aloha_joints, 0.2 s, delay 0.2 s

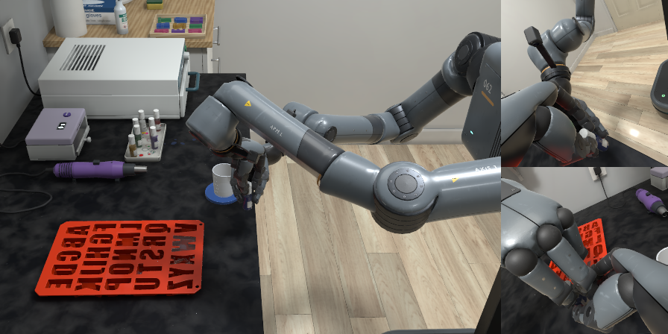R joints 17 30 -26 113 38 -52 79, 602 -41 101, 7 86 -50, 96 -20 -20, 4, tips 16 31 123, 25 61 125, 6 44 66, -13 42 58. L joints 75 21 -48 58 103 -94 -75, 600 -35 139, 0 -1 -100, 57 82 -1, 7, tips 17 -32 123, 24 -55 124, 6 -56 124, -13 -42 57. Torso joints 602. Camera 642 875 808, -4 -82 -57, -100 4 2
[1.316, 0.359, -0.830, 1.006, 1.792, -1.638, -1.303, 0.08, 0.017, -0.032, 0.123, 0.024, -0.055, 0.124, 0.006, -0.056, 0.124, -0.013, -0.042, 0.057, 0.293, 0.518, -0.454, 1.975, 0.658, -0.912, 1.380, 0.05, 0.016, 0.031, 0.123, 0.025, 0.061, 0.125, 0.006, 0.044, 0.066, -0.013, 0.042, 0.058, 0.602]

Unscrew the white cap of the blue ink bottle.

[1.316, 0.359, -0.829, 1.006, 1.791, -1.639, -1.303, 0.00, 0.020, -0.056, 0.114, 0.023, -0.043, 0.119, 0.006, -0.044, 0.118, -0.013, -0.043, 0.057, 0.293, 0.518, -0.454, 1.975, 0.657, -0.912, 1.380, 0.00, 0.021, 0.065, 0.107, 0.022, 0.026, 0.106, 0.006, 0.045, 0.065, -0.013, 0.043, 0.057, 0.602]
